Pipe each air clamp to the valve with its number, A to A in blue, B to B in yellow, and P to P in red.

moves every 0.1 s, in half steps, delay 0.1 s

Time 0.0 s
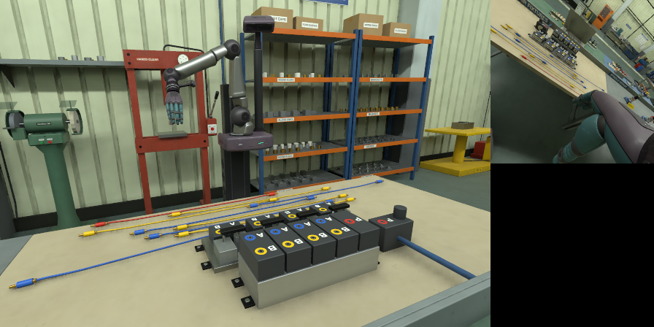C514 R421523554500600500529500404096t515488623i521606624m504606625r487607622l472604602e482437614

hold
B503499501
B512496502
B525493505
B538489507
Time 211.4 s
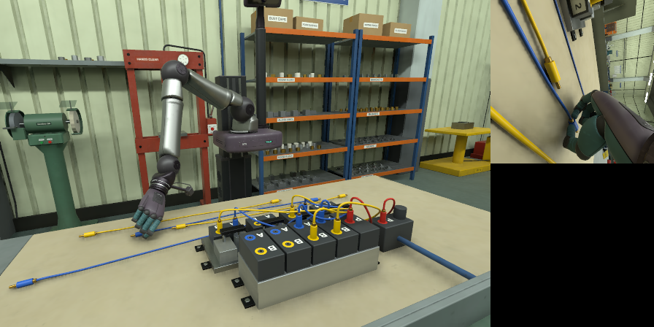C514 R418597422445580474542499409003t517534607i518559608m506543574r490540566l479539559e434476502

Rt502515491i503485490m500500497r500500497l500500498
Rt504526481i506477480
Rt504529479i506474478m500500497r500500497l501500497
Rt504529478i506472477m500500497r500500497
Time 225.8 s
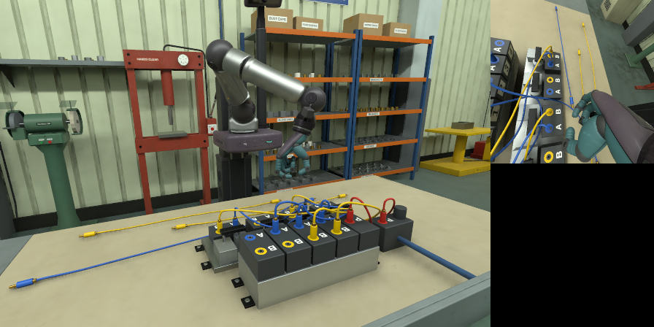C514 R538560440529595485409532525010t517529606i517565608m507543574r490540566l478539559e479466481

R541516577537530494500
R539516577537530494500
R539516577540530492500
R539516575540532492500
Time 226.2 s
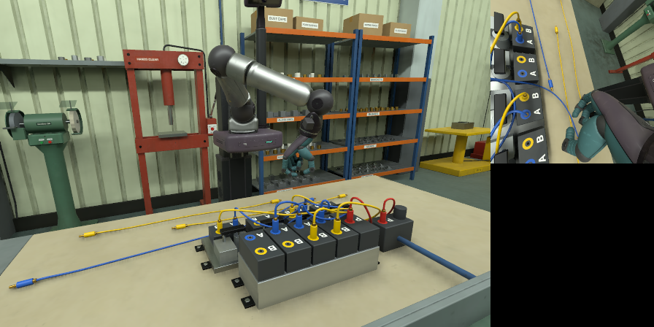C514 R544563452531595498415528544010t517529606i517565608m507543574r490540566l478539559e481471477

R539518575540532492500
R539522575538532492500e498554475
R537528573538530492500
R536534570538530492500
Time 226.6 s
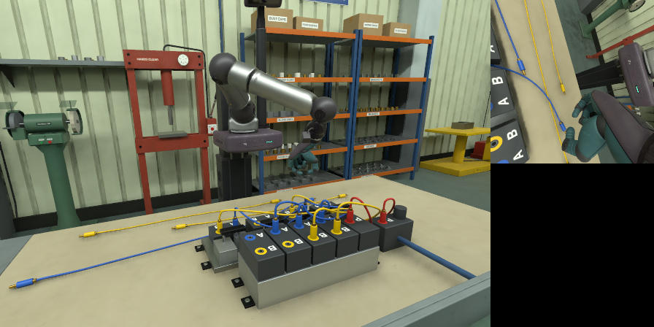C514 R551566465536592513426520565010t517529606i517565608m507543574r490540566l478539559e481479474

R533544564538530492500
R529556557538530492500
R521574544533526493500e489592478
R513588532525520496500e485612479
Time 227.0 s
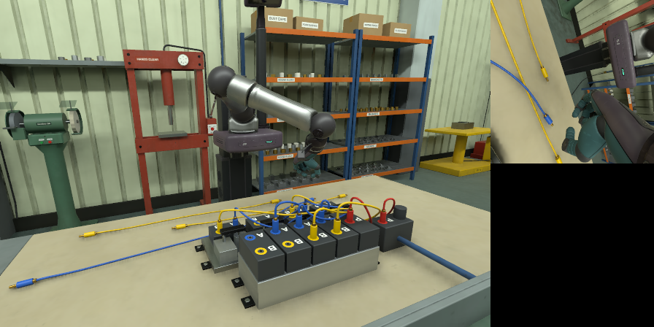C514 R557574475543586526439507579010t517529606i517565608m507543574r490540566l478539559e479491470

R507584519515512496500
R502568510
R499540504
R500520502500500500500
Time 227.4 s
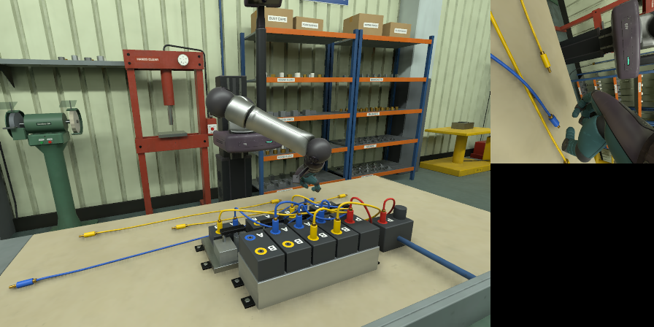C514 R559587479547583530445500584010t517529606i517565608m507543574r490540566l478539559e478504468

hold
hold
hold
R498498502
hold
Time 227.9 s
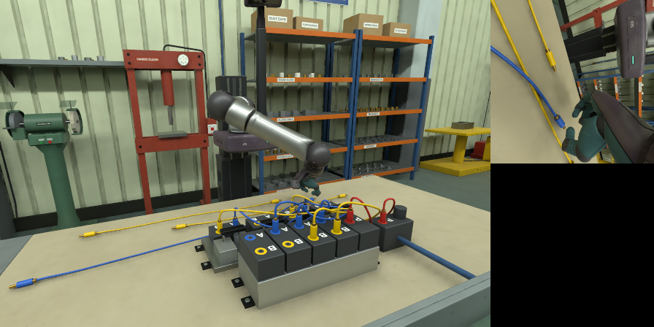C514 R559588478547583530445500584010t517529606i517565608m507543574r490540566l478539559e478505468

hold
R496498501
hold
hold
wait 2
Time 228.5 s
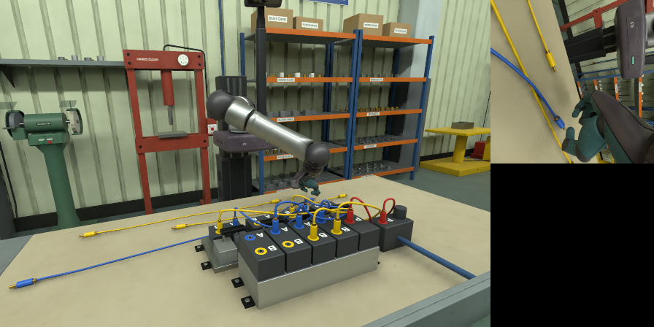C514 R558588478547583530445500584010t517529606i517565608m507543574r490540566l478539559e478505468

R497514504
R497528508
R495540507
R497540508
R497534504
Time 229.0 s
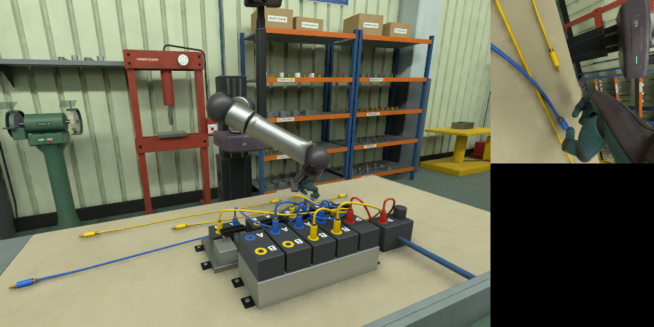C514 R558593479547583530445500584010t517529606i517565608m507543574r490540566l478539559e478508468

R499526504
R498516502
hold
hold
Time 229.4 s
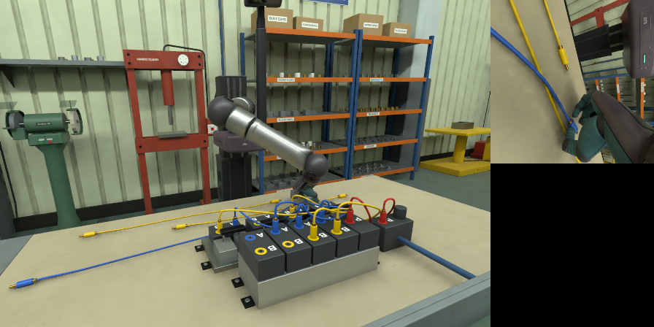C514 R558597479547583530445500584010t516529606i517565608m507543574r490540566l478539559e479510468

hold
Rt501504501i500495500
R500502502
Ri500495500
Rt502503500i501495500
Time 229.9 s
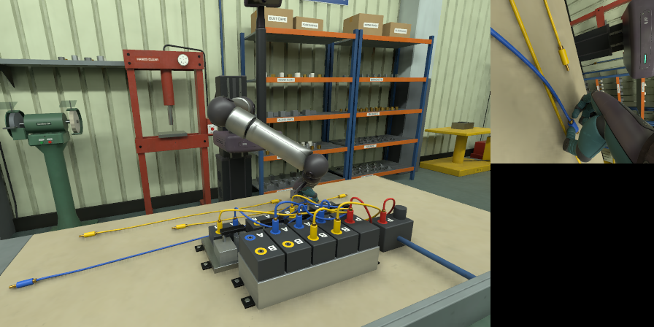C514 R558597479547583530445501584006t516531607i518561608m507543574r490540566l478539559e479510468

Rt502503500i501495500
Rt501499500i500495500
Rt502505497i501494497m500500499r500500499
Rt503519490i504483489m500500497r500500497l501500498
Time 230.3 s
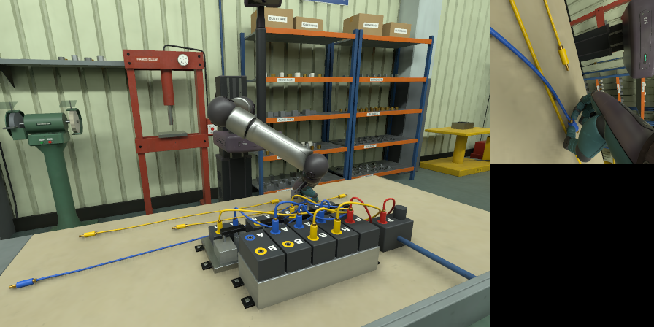C514 R558597479547583530445500584004t516531607i518556608m507543574r490540566l478539559e479510468

Rt505530480i506475479
Rt505532476i507472475m500500497r500500497l501500497
Rt506532476m500500497r500500497
Rm500500497r500500497l500500498
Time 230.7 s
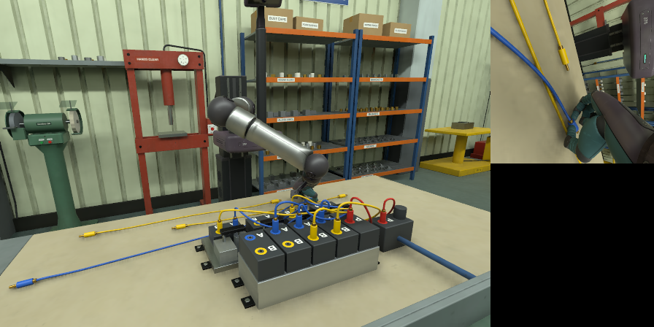C514 R558597479547583530445500584002t516534606i519557608m507543571r490540563l479539557e479510468

Rt506531475m500500497r500500497l500500498
Ri507470474m500500497r500500497l500501498
R497500504
R497496504m500500497r500501497l500501498
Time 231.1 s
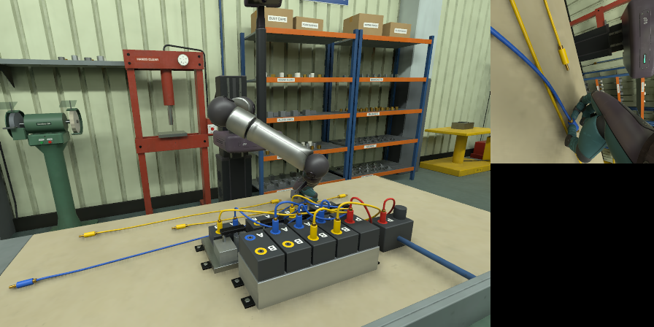C514 R558596479547583530445500584001t516535606i519558608m507544567r490540559l479540554e479510467

R497488504
R497476504
R500458500t506527479i507471476m500501498r499501498l500501498
R499440496498498500500t505524483i506473480m500500497r499501498
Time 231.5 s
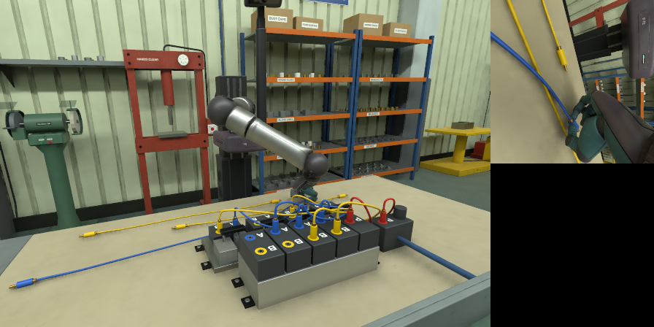C514 R558594479547583530445500584000t516536606i519559609m507544565r490541557l479541552e478508468

R500430490491492503500t505520486i505477484m500500497r500501497l500501498
R498428486479484505500t504516490i504480488m500501498r500501498
R499432484470478509500i504482488r500502499l500501499
R501438482464474511500
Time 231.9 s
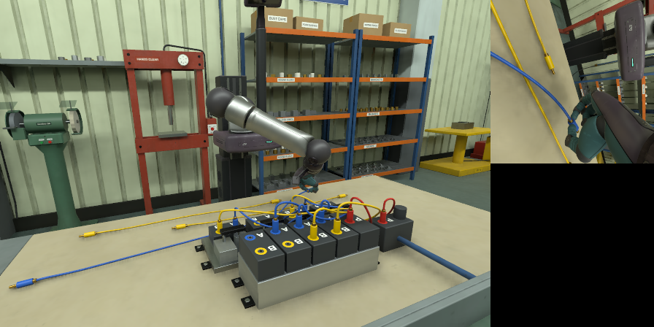C514 R557583477544586527441505581002t516534607i518557609m507545561r490542554l478542550e479497469

R499442480462472510500
R500446476462472510500
R498446473464474509500i504483489m500500501r500500501l500499501
R498446471470478508500
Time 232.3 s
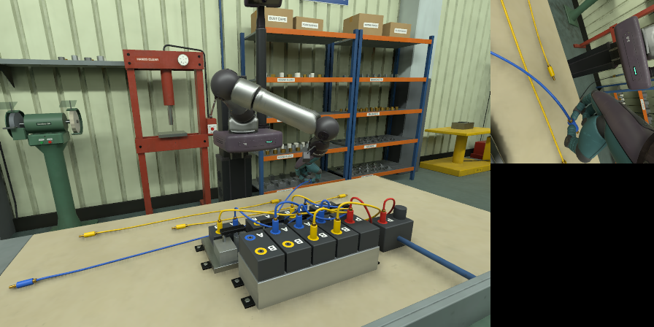C514 R557574473535593514428517568002t516534607i518557609m507545561r490544554l478543550e484484471

R497454477479484507500
R498470486
hold
hold
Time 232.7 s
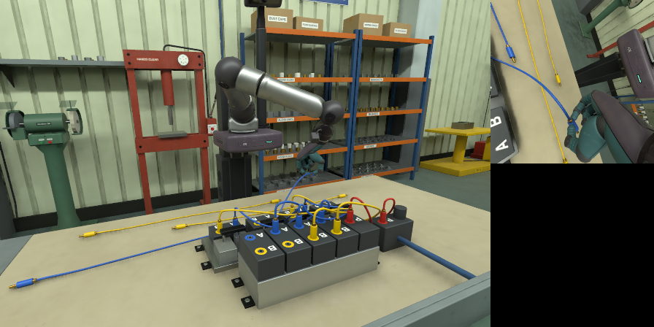C514 R557567469531595506422522559002t516534607i518557609m507545562r490543555l477542550e486478473

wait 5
R500500502
hold
hold
R496496499
R489478492498500500500
R478454482496498501500
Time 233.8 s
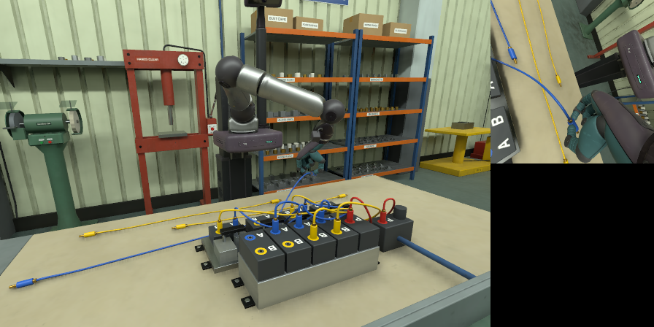C514 R557567469531595506422522559002t516534607i518557609m507545562r490543555l477542550e486478473

R468424471488494502500
R460404461481488505500
R455390454477484506500
R451386452474484508500
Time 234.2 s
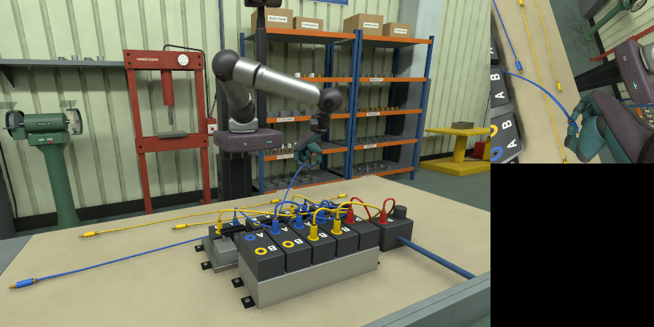C514 R552555463529596500420525554002t516534607i518557609m507545562r490543555l477542550e482468479

R451382452472484510500
R449382452470484509500t502517490l501500500
R449382452470482509500t502519488i504481487e477438555
R451382450472482510500
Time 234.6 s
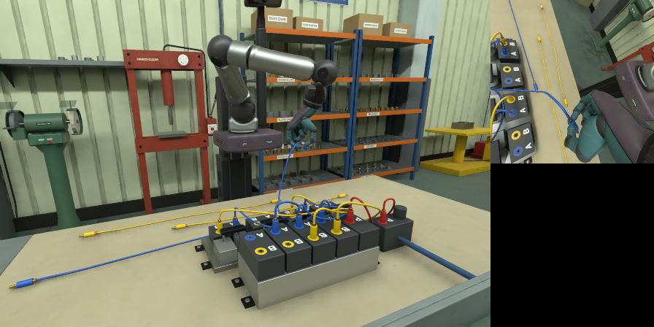C514 R543536454525596487414528542002t516534607i518557609m507545562r490543555l478542550e478456489

R453382448472482510500
R460382447472484510500t504522486i504479485
R483384443470484509500t505524484i505476482
R510394437470484509500t504522486i504479484e534468528
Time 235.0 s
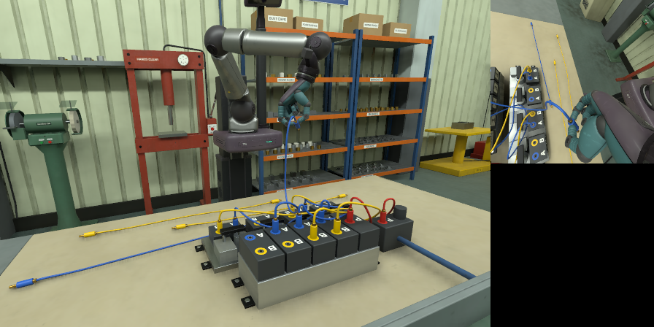C514 R536516445522594475408529528002t515534607i519557609m507545562r490544555l478542550e476448497

R551416433470482509500t505524483i505476481e565478510
R585440436470482509500t505527480i506474478
R610464444470482508500t506530477i507472475
R623484450470482508500t507532474i508470472
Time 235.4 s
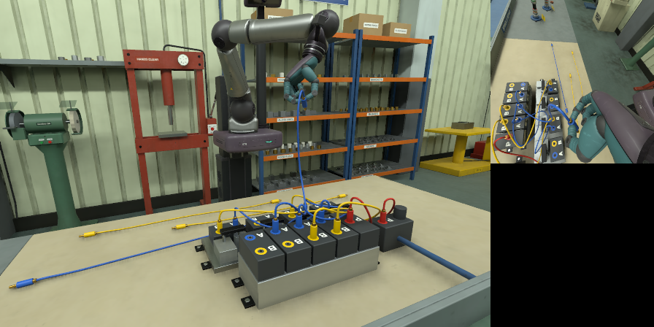C514 R545502433520590461405527514002t515534607i519557609m507545562r490544555l478542550e488446497

R626500455470482508500
R626510457470482509500t507531474
R620532460470484508500i508468471
R607558466470484508500
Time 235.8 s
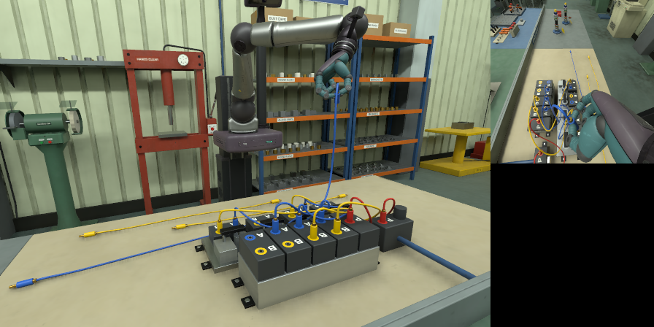C514 R566502424520584450403523499001t515536607i518559610m507545562r490544555l478542550e505452491

R577592476470482508500
R547616487470482508500
R514632500470482508500
R493636509470482508500
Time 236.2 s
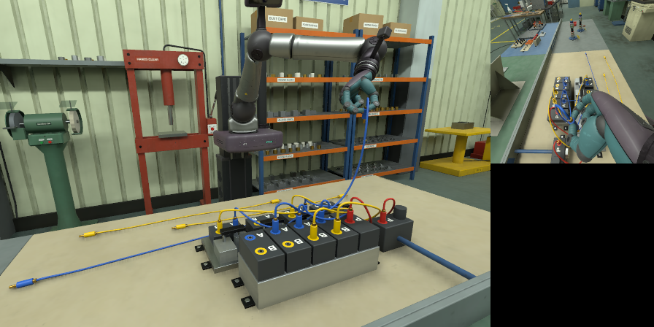C514 R579516420522575438402517487001t515536607i518559610m507545562r490544555l478542550e514458487

R479636519470482508500e501530478
R474634526472482508500e506534477
R468630535472482508500t506526478i507470474e514540476
R465626545472482508500t505523483i506473479m500501498r499501498l500501499e522542477
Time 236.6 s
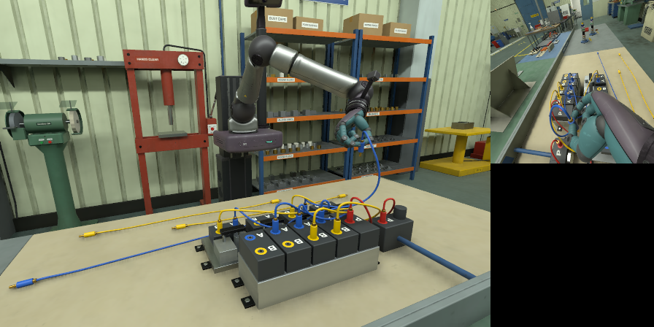C514 R576539422525565429404509474001t515536607i518559610m507545562r490544555l478542550e515464483

R461618557472482508500t504519486i505476482e527546480
R458612564475484506500t504516490i504480487
R460604563481488505500t504515490m500500501r500499500
R468596552t504518489r500500501l500500501
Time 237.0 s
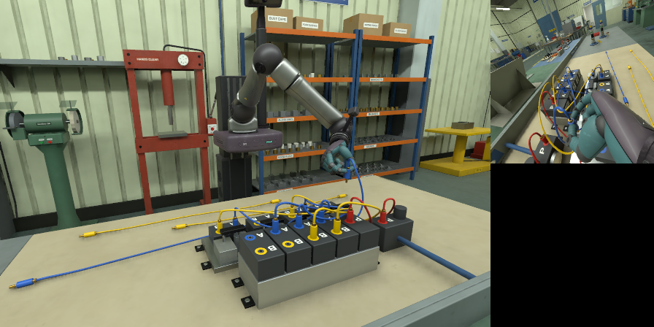C514 R570559431530555422407500464002t515535607i518558610m507546560r489544554l478543549e520472480

R479580533496496501500i504481487m500499502
R487562518t503517490i504482488r500500501l501499501
R495538507
hold
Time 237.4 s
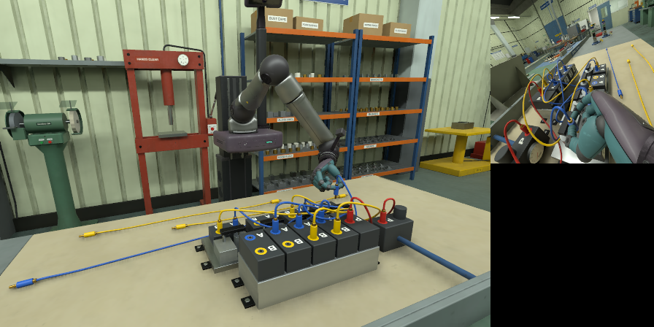C514 R567572436532552421408498462002t515534607i518557609m507545562r490544555l478542550e524479478

R498504502
hold
hold
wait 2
R498496500
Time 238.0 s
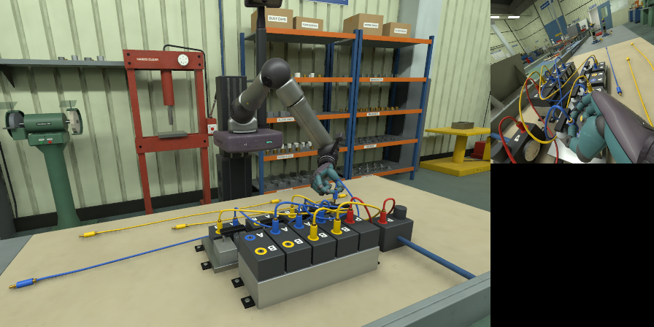C514 R567573436532553421408498462002t515534607i518557609m507545562r490543556l478542551e524480478

hold
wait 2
R496508501501504496500
R496516501503508492500
R496520501
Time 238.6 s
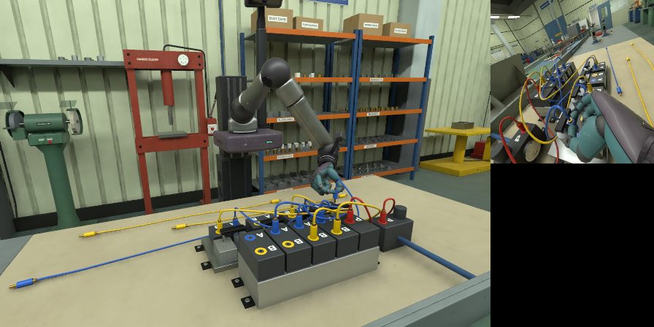C514 R567574436531553421407499463002t515534607i518557609m507545562r490543556l478542551e524481477

R496518499
R496514499
R498512502
R498508502
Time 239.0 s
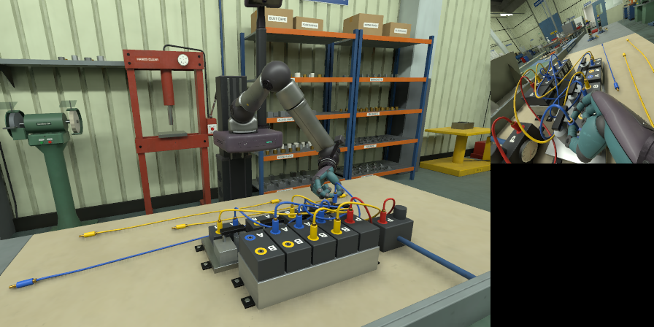C514 R567577436530553421406502465002t515534607i518557609m507545562r490543556l478542551e524483476

hold
hold
Rt504520487i505480485
Rt504523485i505477483
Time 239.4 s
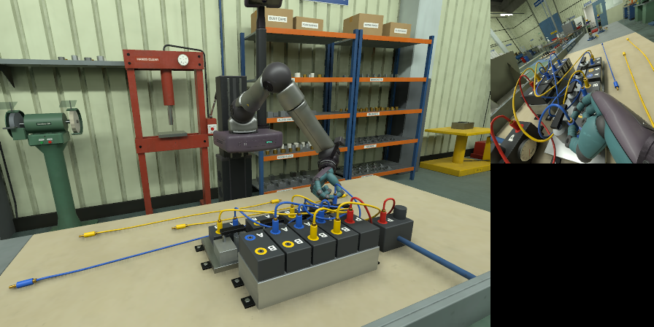C514 R567577436531553421406502465002t515534607i518557609m507545562r490543556l478542551e525483476

Rt505526482i506475480
R498502502t506530477i507472475
R498504502t507532474i508470471
R500508502
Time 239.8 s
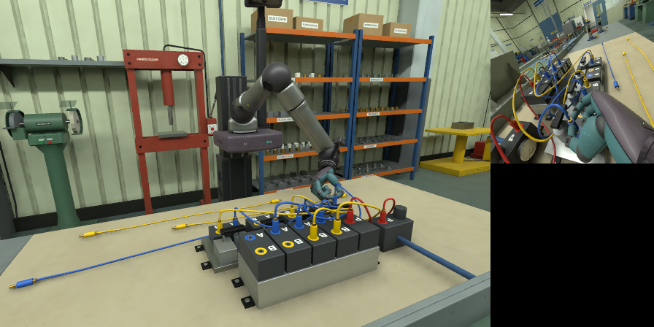C514 R567578436531553421406502465002t516535607i519558609m507545562r490543556l478542551e525484476

R500510502
R500512502
R498512502t506530476
R498514502
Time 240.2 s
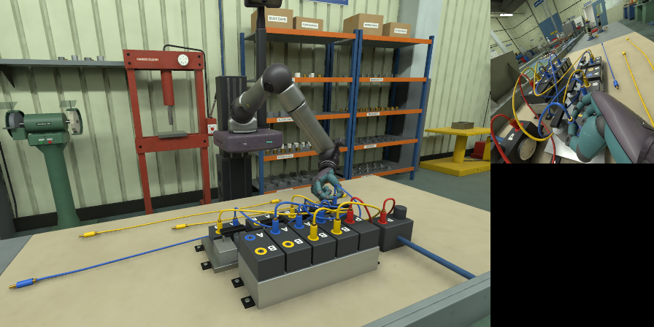C514 R567579437531553421406502465001t516536606i519559609m507545562r490543556l478542551e525484476

R498516502
hold
hold
R498510500
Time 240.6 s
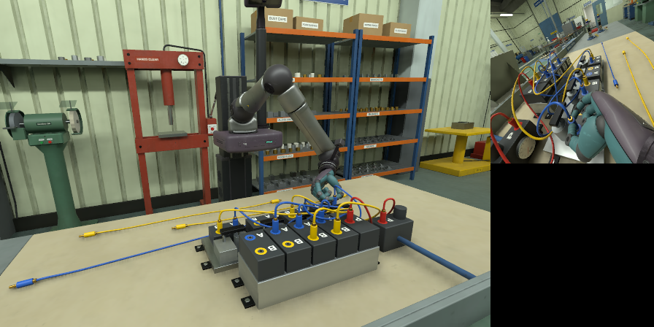C514 R567580437531553421406502465001t517537606i518560609m507545562r490543556l478542551e526485476

hold
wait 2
R496500499t503520486i505475483
R496496499t501505497i501493497
Rt500499500i500501500
